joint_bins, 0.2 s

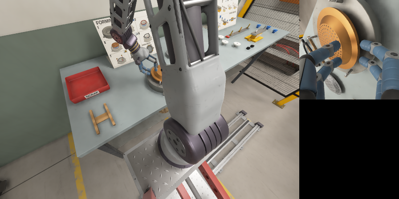R joints 3 28 114 -33 64 -35, 704 -143 90, -34 -48 -81, 47 66 -59, 35, tips 19 -23 146, 18 28 146, -18 28 147, -18 -23 146. Torso joints 380. Base. Camera 284 151 490, 48 -31 -82, -54 -84 0

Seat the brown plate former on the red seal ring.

132 116 130 131 127 118 66 128 128 128 128 127 128 128 127 128 128 128 128 128 128 128 128
